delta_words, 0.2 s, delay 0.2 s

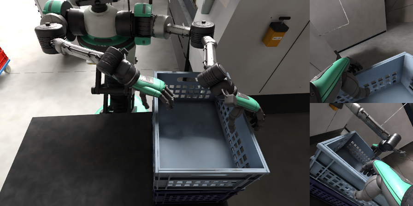R 26 484 401, 20 97 -14, 98 -20 2, 60, tips 15 9 125, 21 84 126, 4 84 125, -13 85 122, -28 86 109. L 311 494 317, 18 93 -31, -98 18 -5, 60, tips 15 -9 124, 21 -84 125, 4 -84 125, -12 -85 122, -27 -89 109. Camera 1553, 3 77 64, 100 -3 0

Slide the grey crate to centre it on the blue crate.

R left 5 up 21 tipaway 0 open 1t500500500i500500500m500500500r500500500l500500500 L right 5 up 20 near 1 close 1t500500500i500500500m500500500r500500500l499499500
